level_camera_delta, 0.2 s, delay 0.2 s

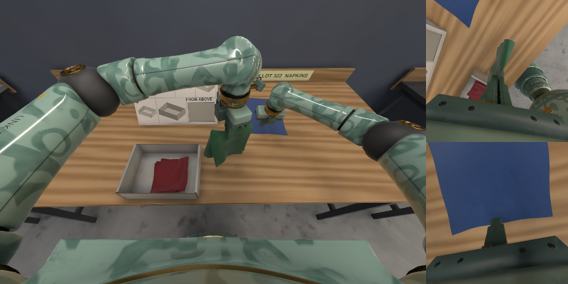R 239 510 475, -1 97 26, 100 1 -1, 0. L 50 345 286, 0 100 0, 36 0 -93, 3. Base. Head 0 54. Camera 570, 0 81 58, 100 0 0

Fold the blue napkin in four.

R500511500500500500501 L466496491499469501501 B500500500
